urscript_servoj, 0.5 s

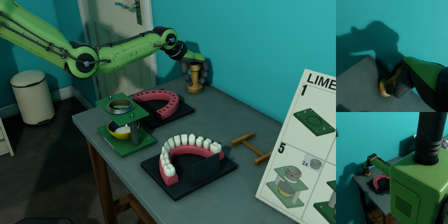R joints 38 7 55 -53 1, 703 -240 36, 6 -9 -99, 99 -7 7, 19, tips 15 28 124, 23 63 126, 3 61 124, -13 57 122. Torso joints 759. Base. Camera -82 -1064 589, 53 67 -51, 76 -65 -7
servoj([0.6680, 0.1155, 0.9599, -0.9166, 0.0090])
rq_move(205)
set_thumb([0.015, 0.028, 0.124])
set_index([0.023, 0.063, 0.126])
set_middle([0.003, 0.061, 0.124])
set_ring([-0.013, 0.057, 0.122])
set_torso([0.759])
set_base([0.000, 0.000, 0.0000])

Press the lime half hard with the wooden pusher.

servoj([0.6693, 0.1159, 0.9584, -0.9156, 0.0091])
rq_move(244)
set_thumb([0.018, 0.055, 0.114])
set_index([0.021, 0.047, 0.120])
set_middle([0.004, 0.050, 0.119])
set_base([0.000, 0.000, -0.0001])
